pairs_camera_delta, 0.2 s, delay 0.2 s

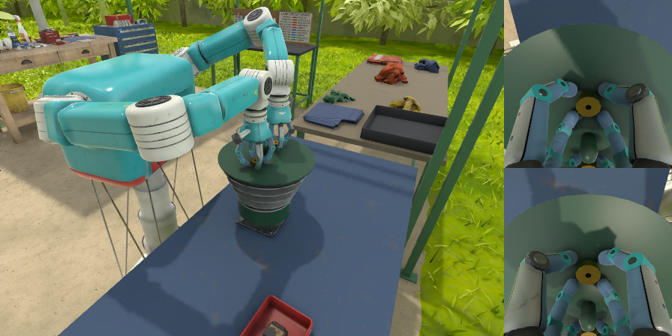R 10 -21 793, 1 84 54, -24 -52 82, 38, tips 0 -26 123, 25 0 123, 0 26 123, -26 0 123. L 74 -80 887, 0 84 54, 97 -13 21, 38, tips 0 26 123, 26 0 123, 0 -26 123, -26 0 123. Base. Camera 679, 1 -84 -54

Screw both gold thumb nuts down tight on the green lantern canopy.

R: position x=+0 y=+0 z=+0 rotation rx=-0.5 ry=-39.7 rz=-25.5 grip=-1 thumb thumb_x=+0 thumb_y=+1 thumb_z=+1 index index_x=+0 index_y=+0 index_z=+0 middle middle_x=+0 middle_y=+0 middle_z=+0 ring ring_x=+1 ring_y=+0 ring_z=+0 | L: position x=+0 y=+0 z=+0 rotation rx=+0.4 ry=-39.8 rz=-25.5 grip=-1 thumb thumb_x=+0 thumb_y=+0 thumb_z=+0 index index_x=+0 index_y=+0 index_z=+0 middle middle_x=+0 middle_y=+0 middle_z=+0 ring ring_x=+1 ring_y=+0 ring_z=+0
